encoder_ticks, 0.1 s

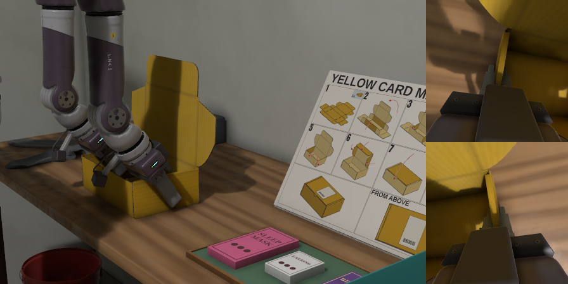R joints -23 54 37 89 24 -34 -2, 479 -68 28, 56 -2 -83, 0 -100 2, 14. L joints -6 48 48 87 8 -38 -1, 478 162 31, 58 3 -82, 1 -100 -2, 14. Torso joints 805. Base. Camera -161 -1139 475, 55 79 -26, 82 -57 -1
1789,2659,2474,3062,2323,1660,2029,14,1975,2589,2596,3043,2142,1611,2033,14,805,0,0,2048

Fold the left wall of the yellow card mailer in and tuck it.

1785,2665,2474,3057,2330,1651,2023,11,1969,2622,2599,3016,2156,1590,2027,10,804,0,0,2048
